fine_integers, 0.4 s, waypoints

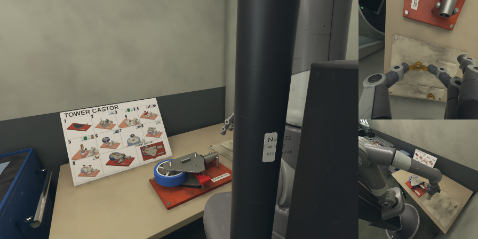R 443 -72 115, 4 1 -100, 83 56 4, 44, tips 0 -35 176, 30 98 175, 0 33 178, -30 103 174. Base. Camera -244 256 435, 95 -7 -31, -9 -99 -6
44334,-7152,11517,14644,27460,400,4440,0,-3517,17603,3034,9820,17454,0,3253,17807,-3034,10255,17366,0,0,0

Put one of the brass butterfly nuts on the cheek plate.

42419,4485,13398,13541,28100,481,2996,0,-3217,17503,3034,10266,17231,0,2483,17629,-3034,11265,16759,12,4,-1
